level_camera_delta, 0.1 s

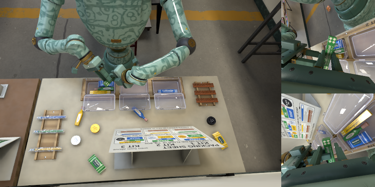R -127 743 450, 60 70 -38, -60 71 37, 40. L -97 748 463, -61 70 38, 58 71 -39, 20. Base. Camera 883, 5 89 45, 100 -6 0

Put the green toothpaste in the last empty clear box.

R477474514 L507499500496506495490 B500500500
